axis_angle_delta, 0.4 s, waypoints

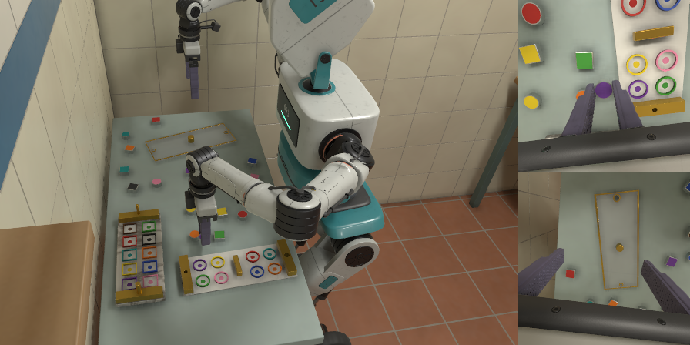R 373 -346 201, 0 0 -100, 0 100 0, 128. L 413 197 51, 0 -1 -100, -2 100 -1, 29. Base. Camera 515 1070 1014, -20 -74 -64, -97 23 5

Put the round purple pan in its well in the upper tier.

right position: 0.0 0.0 0.0; rotation: -0.92 0.38 0.06 0.1
left position: 2.1 5.7 -0.5; rotation: 0.93 -0.35 0.06 0.4; gripper: 2.1
base: 0.0 0.0 0.0
